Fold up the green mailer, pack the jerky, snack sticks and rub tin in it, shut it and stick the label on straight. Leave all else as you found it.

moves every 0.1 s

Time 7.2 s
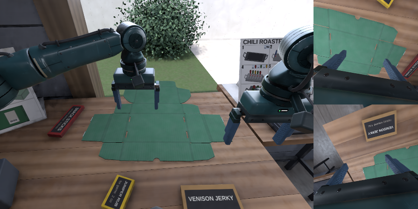C538 R553579309500600500400500499110e620535275 L482584349501600502400501502110e418540309

L498501508506507499500
L498501511508509499500e493494497
L498500513510512499500e492494497
L497499515512515499500e490493496
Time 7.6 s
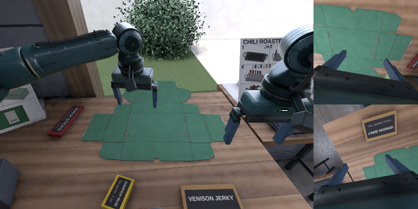C538 R553579309500600500400500499110e620536275 L481584354504599514402501517110e416538308

L497500517513518500500e488494495
L497498518515521501500e487493494
L498496519518524502500e485494493
L497495519520526503500e483495492
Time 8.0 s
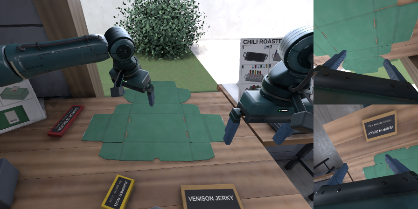C538 R553579309500600500400500499110e620535275 L480583362510593535412491547110e410536306

L498492518521529504500e483492491
L500491516522532506500e482493490
L502488513524534508500e482493489
L505486509526536510500e480493487
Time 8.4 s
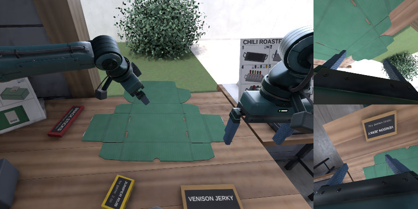C538 R553579309500600500400500499110e620535275 L480579368521581555439467572110e403533301

L508483505529538512500e480493486
L512479501532540514500e480495486
L516474496536542515500e480496485
L520470490540543515500e482496485
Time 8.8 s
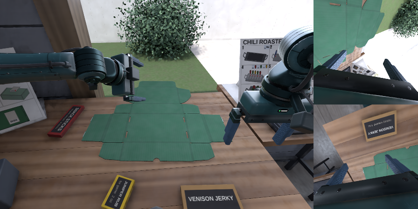C538 R553579309500600500400500499110e620535275 L486569368548554569501421561110e394530295

L524466483543543515500e483499486
L528462476546542516500e487501489
L529461470550541515500e489502491
L527465464552540515500
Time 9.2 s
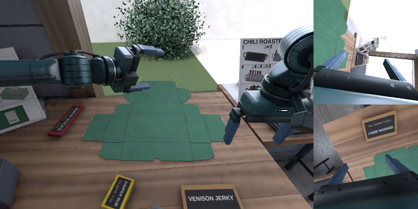C538 R553579309500600500400500499110e620536275 L497553357579523556538409484110e389530291

L523472459552538515500
L519481455551536515500
L512492455550535516500
L505504456548534516500
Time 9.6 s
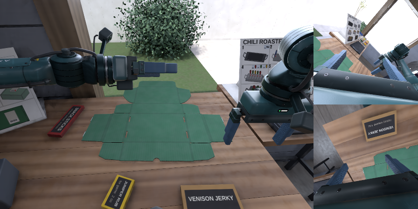C538 R553579309500600500400500499110e620535275 L504547338597514521525460412110e386531289

L498515458546534517500e497506499
L491525463544533518500e497507499
L483532470542532520500e498505499
L477537477539531521500e498504499
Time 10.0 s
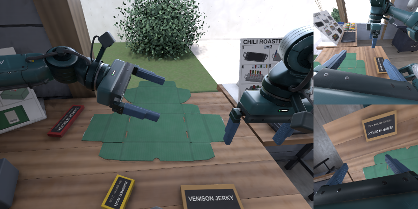C538 R553579309500600500400500499110e620535275 L499558323592538491481523405110e385533288

L470539484536530521500e497502498
L465540491532529522500e498502499
L460539498529527523500e500502500
L457535504526525523500e499502499
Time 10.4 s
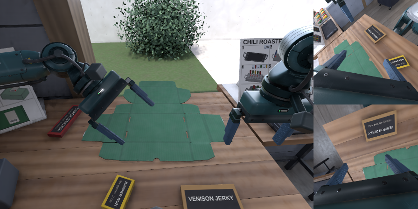C538 R553579309500600500400500499110e620535275 L486573320572567482440546434110e384534287

L455530508522524523500e498503499
L455525511519521522500e500501500
L456521513516519522500e498502499
L457516513514516521500e499501499
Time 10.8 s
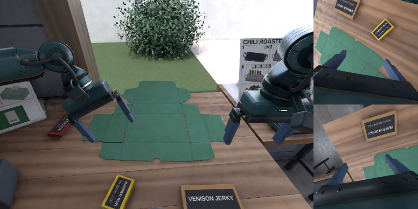C538 R553579309500600500400500499110e620536275 L464585325537592489409533475110e383535287

L460511513511514519500e499500499
L464507512509512517500
L468504511507510516500e500500500
L472502510505507514500e500504501
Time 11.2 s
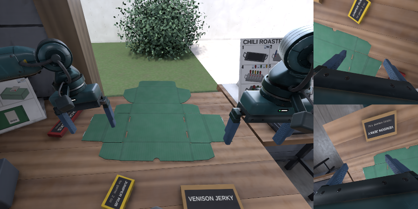C538 R553579309500600500400500499110e620535275 L449588330512599496401512494110e383535286

L477501508504506511500
L483500506503504509500
L488500504502503506500
L494499502501502503500
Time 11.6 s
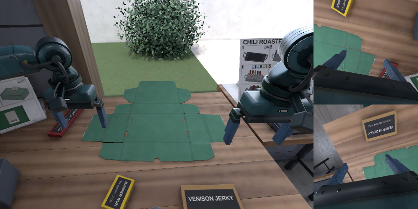C538 R553579309500600500400500499110e620536275 L443588332501600500400501500110e383536286

L497500501
hold
hold
hold
R500507505500500500486 L501504500500500500486
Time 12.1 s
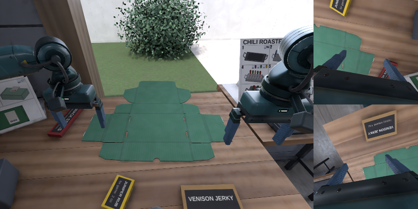C538 R553579309500600500400500499110e620535275 L442588332500600500400500501110e383536286

R500513511500500500473 L501509499500500500473
R499516514 L500511500
R499516514500500500472 L499511500500500500473
R499516513 L500511500
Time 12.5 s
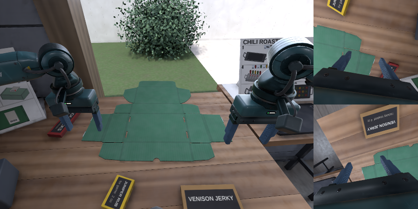C538 R553585314500600500400500499079e619538277 L442592332500600500400500501078e382537286

R500516513500501500476 L500511500500500500477
R499516513 L500510500
R499515513501500500481 L500510500500500500481
R500515513501500500500 L500511499
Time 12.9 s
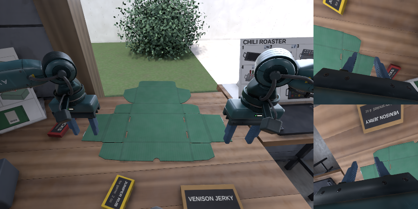C538 R552591319500600499400500500051e617540280 L442596332500600500400500501051e382539286

R499516513500500500482 L500511500500500500481
R499516513 L500510500
R499516513500501500481 L500510500500500500481
R500516513 L500511500
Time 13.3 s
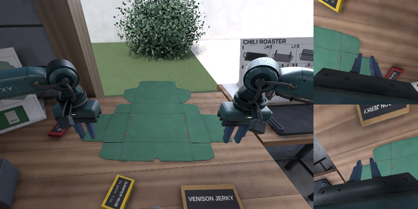C538 R552599325500600499400500500020e615543283 L442601332500600500400500501018e382541286

R500516513501500500481 L500511500500500500482
R499515514501500500500 L500511500
R499514512 L500510499
R500509508 L500506500
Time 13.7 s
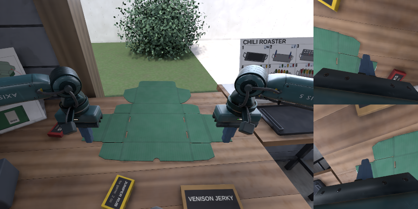C538 R551605331500600500400500500000e613545286 L442606332500600500400500501000e383543287

hold
hold
hold
L500500500
R499503500 L501503500
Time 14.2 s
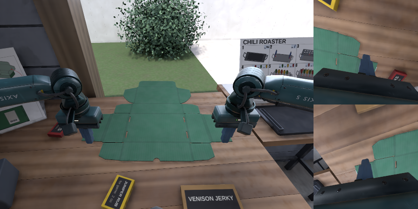C538 R551606332500600500400500500000e613546286 L442606332500600500400500501000e383543287

R496518500e497503504 L503519501
R493533500 L505535503500499500500
R495531500 L504533502
R498520500 L501521501
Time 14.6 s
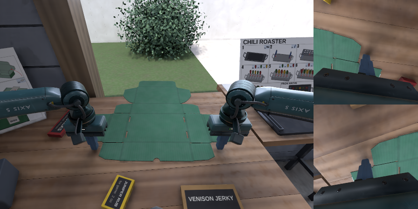C538 R549616331500600500400500500000e611549288 L444617333500600499400500500000e384547289

R500508500 L500509500
hold
R500502501 L500508499
hold
R499502501 L501507499
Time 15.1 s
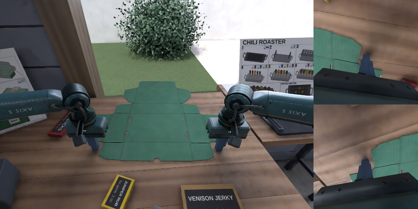C538 R549618332500600500400500500000e611550289 L444617333500600500400500500000e384548289

R495502501 L505505499
R491502501 L509503499
R490502501 L511502500
R493502501 L509502500
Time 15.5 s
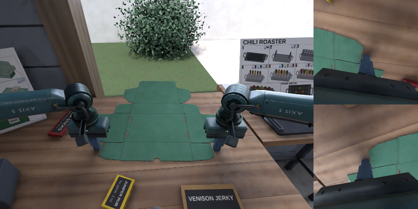C538 R547618332501600500400501500000e610550290 L446617333499600500400499500000e386548290

hold
hold
hold
hold
R496501500 L504502499
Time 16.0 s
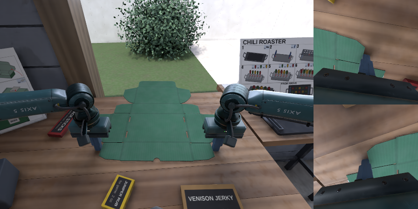C538 R547618332500600500400500500000e609550290 L446617333500600500400500500000e386548291

R494501500 L506502499
hold
hold
L506495499
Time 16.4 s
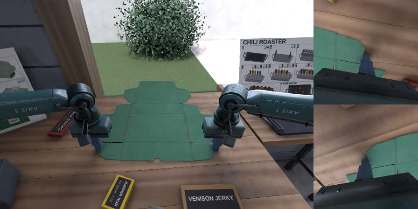C538 R546618332501600500400501501000e609550291 L447617333499600500400499499000e386548291

L506488500
L510478500
L515474500
L520474500500501493500
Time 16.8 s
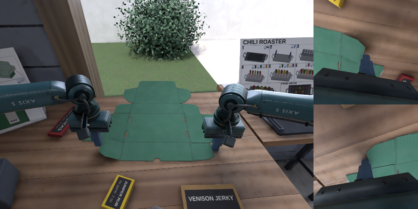C538 R546618332501600500400501501000e609550291 L448611333498600500400498499000e387545292

L524477500500501487500
L526482500500501483500
L527489500500500485500e498500498
L530501500500500496500
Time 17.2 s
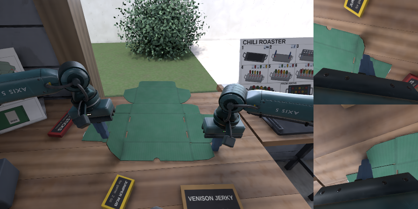C538 R546618332501600500400501501000e609550291 L457601333517599500401517500000e386544291

L534511500500500507500
L537514500500500512500
L535511500500500512500
L530517500500500508500
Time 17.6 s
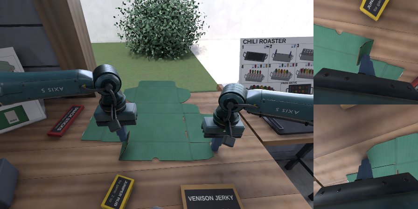C538 R545618332500600500400500500000e608550291 L472605333503600500400503500000e402542302

L524523501
L514523500501500501500
L507519500
L502513500
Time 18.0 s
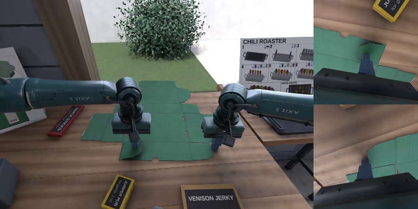C538 R545618332500600500400500500000e608550291 L479614333499600500400499500000e410546306

L500508501
L500507500
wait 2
R497501500
R496501500
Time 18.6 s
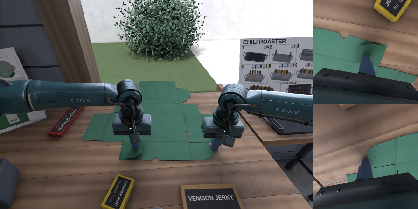C538 R545618332500600500400500501000e608550291 L479614333500600501400500500000e410547307

R495501501
R494500501
R494495500
R493487500
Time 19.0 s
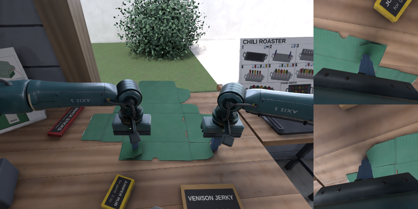C538 R545616332501600500400501501000e608550291 L479614333499600501400499500000e410547307

R489478500 L500507500
R485474501500499503500
R480474501500499508500
R476477501500499513500
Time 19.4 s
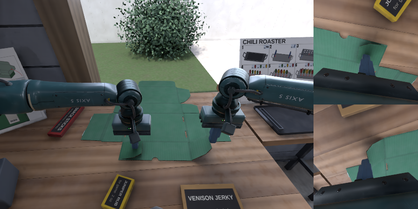C538 R540606332496600500400496500000e607546292 L479614333500600501400500500000e410547307

R474483501500500515500
R474490501500500514500
R471501501500500504500e486497512
R467511501500500493500e467494527
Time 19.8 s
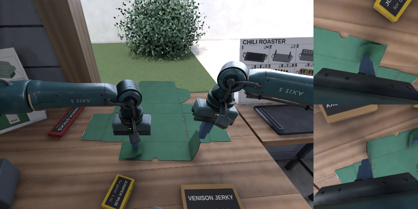C538 R529602332485599500401485500000e606546293 L479615333500600501400500500000e410547307

R464514502500500487500e458497532
R467512502500500488500e457500528 L500507500
R472518501500500492500e465504520
R478524501e475507513
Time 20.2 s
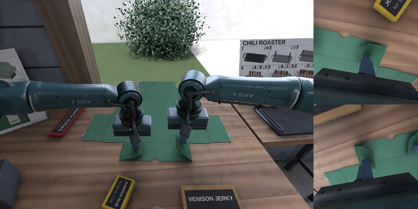C538 R516610332500600500400500500000e589546305 L479615333500600501400500500000e410547307

R487523501e485509507
R494518501e493509503 Le501500501
R498513501
R500509501
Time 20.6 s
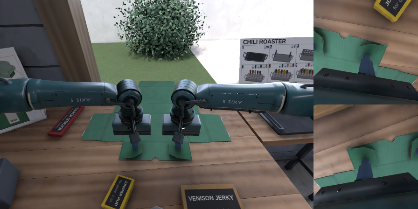C538 R514615332500600500400500500000e585549307 L479614333500600501400500500000e410546307

R500506501
hold
hold
L500485500
R500504501 L500464503
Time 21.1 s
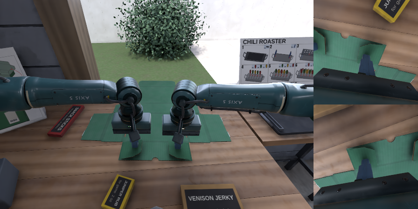C538 R513615332499600500400499500000e585549306 L479610333500600501400500500000e410545306

R501503501 L497457514501500500500
R501499501 L492467526503500500500
R500480501 L486484539505500500500
R500460503 L481499546506500500500
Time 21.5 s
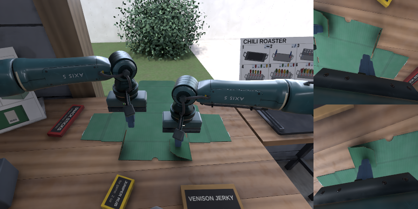C538 R513610332500600500400500500000e585547306 L475599345500600505400500500000e409539305

R504457513502500500500 L474508546506500500500
R509470527503500500500 L469511545507500500500
R515487539505500500500 L467513543506500500500
R520500546506500500500 L466513541506500500500
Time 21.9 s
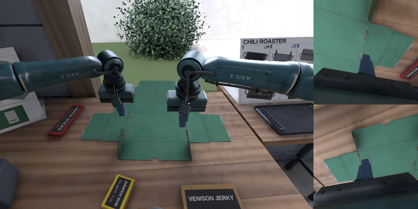C538 R518599344499600506400499500000e586541306 L462603364500599514400500500000e408542305

R527508546506500499500 L464513541506500500500
R532512544506500499500 L464514541506500500500
R534513541506500500500 L466514540506500500500
R535513540506500500500 L469515537505500501500
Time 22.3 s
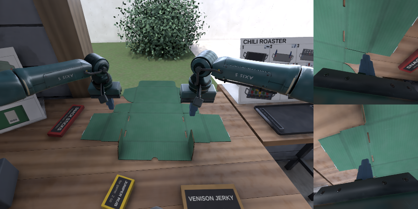C538 R531604363500599514400500500000e588544305 L447609381500598521400500500000e407546305

R536513539506500500500 L480520525504500501500
R536513539506500500500 L493525512
R535513539506500500500 L500518504
R531514537506500500500
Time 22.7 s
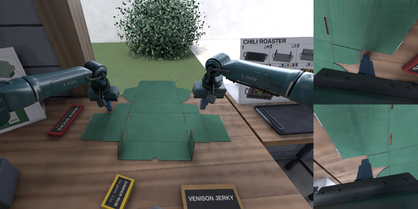C538 R545610380499598521400499500000e588548305 L444616386500597524400500500000e410551306

R520520525
R507525512502500499500 L501502500
R496518504 L504502500
R492507501 L508502500
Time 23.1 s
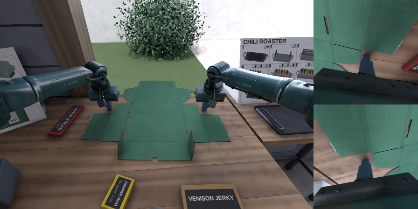C538 R548617385500597524400500500000e585553306 L444616386499597524400499499000e411551307

R490500500 L511502500
R491500500 L513502500500501499500
R494500501
hold
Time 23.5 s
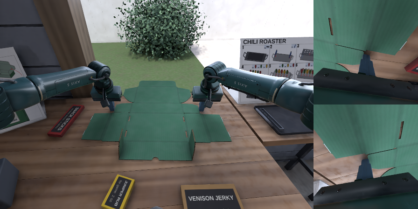C538 R545617385501597524400500500000e584553307 L447616386499597524400499500000e412551307

hold
R496501500 L505502501
R495501500500501501500 L506502503500501499500
R494501500
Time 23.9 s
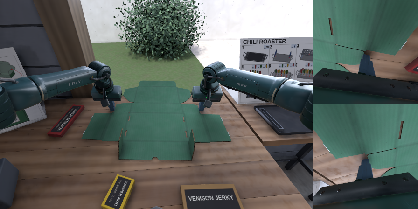C538 R545617385501597524400501502000e583553307 L447616387499597524400499500000e413551308

hold
hold
R495495501
R494487501
R490479500
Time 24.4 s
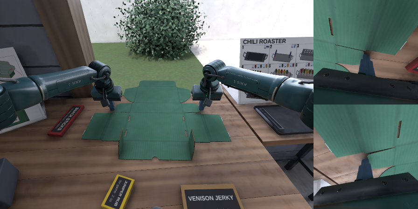C538 R545615385501597524400501502000e583551307 L447616387499597524400499500000e413551308

R486475500500499502500
R480475500500499507500
R476477500500499513500
R475484500500499515500
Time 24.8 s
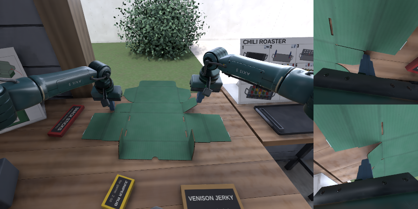C538 R539604385493597524400493501000e583548307 L447616387499597524400499500000e413551308

R474490501500500513500
R472499501500500504500
R467506501500500493500
R464511501500500488500
